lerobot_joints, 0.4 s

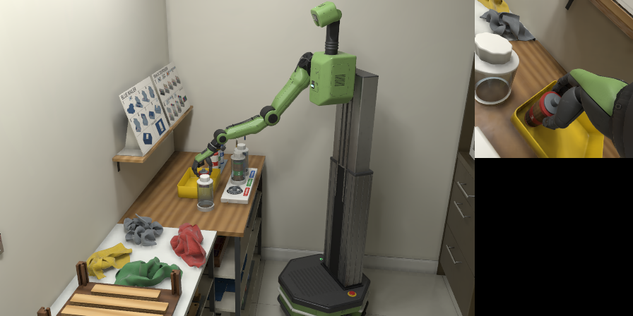R joints 34 4 43 -40 6, 659 -206 131, 0 0 -100, 99 -12 0, 47, tips 15 12 124, 24 75 125, 6 73 125, -10 42 56. Torso joints 939. Base. Camera 1221 2078 1141, -29 -88 -37, -95 32 -1
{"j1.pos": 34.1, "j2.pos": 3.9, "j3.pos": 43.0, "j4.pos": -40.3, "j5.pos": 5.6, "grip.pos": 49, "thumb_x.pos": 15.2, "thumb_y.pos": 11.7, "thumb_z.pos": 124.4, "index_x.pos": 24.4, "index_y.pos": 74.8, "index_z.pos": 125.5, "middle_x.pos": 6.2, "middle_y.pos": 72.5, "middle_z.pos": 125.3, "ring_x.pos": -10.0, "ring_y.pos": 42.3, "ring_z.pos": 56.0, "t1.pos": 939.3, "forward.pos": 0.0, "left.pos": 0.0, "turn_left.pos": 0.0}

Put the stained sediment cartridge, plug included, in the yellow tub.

{"j1.pos": 35.7, "j2.pos": 3.8, "j3.pos": 37.0, "j4.pos": -35.8, "j5.pos": 5.5, "grip.pos": 33, "thumb_x.pos": 16.8, "thumb_y.pos": 34.3, "thumb_z.pos": 120.7, "index_x.pos": 22.6, "index_y.pos": 62.3, "index_z.pos": 122.5, "middle_x.pos": 5.9, "middle_y.pos": 61.1, "middle_z.pos": 121.4, "ring_x.pos": -9.9, "ring_y.pos": 41.9, "ring_z.pos": 56.7, "t1.pos": 939.3, "forward.pos": 0.1, "left.pos": 0.0, "turn_left.pos": 0.0}
